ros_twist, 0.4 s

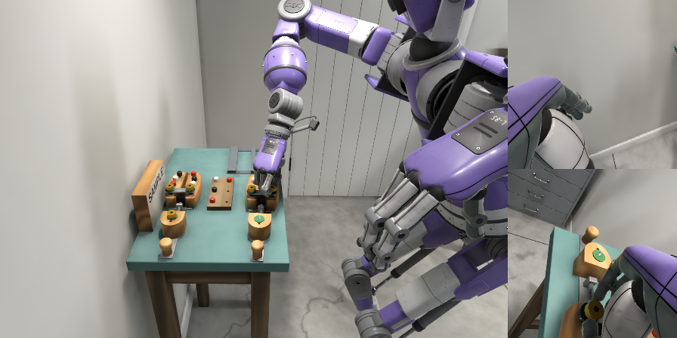R 400 -30 55, 1 -1 -100, 43 90 -1, 13, tips 17 27 107, 18 67 107, 6 43 74, -10 40 66. L 269 441 332, 0 0 -100, -98 -18 0, 96, tips 15 12 123, 21 -106 124, 4 -106 125, -13 -107 122. Base. Camera 438 709 573, 1 -85 -52, -100 -1 0

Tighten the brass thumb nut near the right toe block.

right_twist: {linear: {x: 0.003, y: 0.001, z: 0.001}, angular: {x: 0.01, y: 0.00, z: 0.08}}
right_gripper: {position: 0.013}
right_thumb: {thumb_x: 0.000, thumb_y: 0.000, thumb_z: 0.000}
right_index: {index_x: 0.000, index_y: 0.000, index_z: 0.000}
right_middle: {middle_x: 0.000, middle_y: 0.000, middle_z: 0.000}
right_ring: {ring_x: 0.000, ring_y: 0.000, ring_z: 0.000}
left_twist: {linear: {x: 0.000, y: 0.000, z: 0.000}, angular: {x: 0.00, y: 0.00, z: 0.00}}
left_gripper: {position: 0.096}
left_thumb: {thumb_x: 0.000, thumb_y: 0.000, thumb_z: 0.000}
left_index: {index_x: 0.000, index_y: 0.000, index_z: 0.000}
left_middle: {middle_x: 0.000, middle_y: 0.000, middle_z: 0.000}
left_ring: {ring_x: 0.000, ring_y: 0.000, ring_z: 0.000}
cmd_vel: {linear: {x: 0.000, y: 0.000}, angular: {z: 0.000}}
